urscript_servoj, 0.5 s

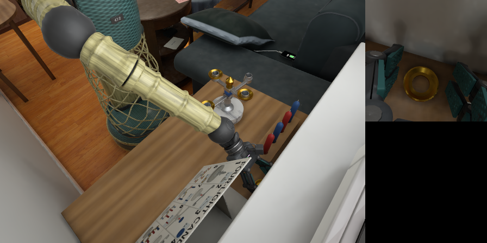R joints 103 6 34 71 38 25 113, 1055 6 45, 78 13 -61, 17 -99 0, 72. Torso joints 579. Base. Camera 1131 -318 752, -51 32 -80, 62 78 -9
servoj([1.7994, 0.0970, 0.5899, 1.2407, 0.6714, 0.4429, 1.9677])
rq_move(91)
set_torso([0.579])
set_base([0.000, 0.000, 0.0000])

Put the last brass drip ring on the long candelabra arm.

servoj([1.7757, 0.0876, 0.5872, 1.2079, 0.6659, 0.4331, 1.9697])
rq_move(96)
set_base([0.000, 0.000, -0.0002])
